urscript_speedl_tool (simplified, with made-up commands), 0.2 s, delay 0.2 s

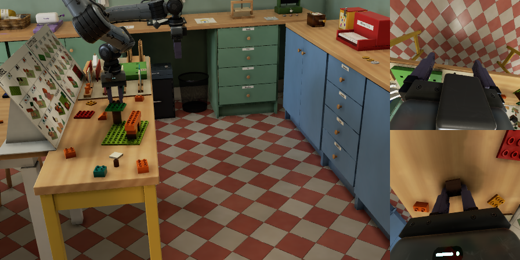R -343 614 1716, 0 100 0, -98 0 -20, 31. L -99 495 2015, 0 100 0, 9 0 -100, 94. Base. Camera 1389, -2 40 92, 100 4 0

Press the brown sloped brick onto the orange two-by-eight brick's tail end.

right: speedl(in_tool([0.059, -0.008, -0.117, 0.00, 0.00, 0.04]), a=5)
right: rq_move(195)
left: speedl(in_tool([0.000, 0.000, 0.000, 0.00, 0.00, 0.00]), a=5)
left: rq_move(0)
set_base([0.000, 0.000, 0.00])
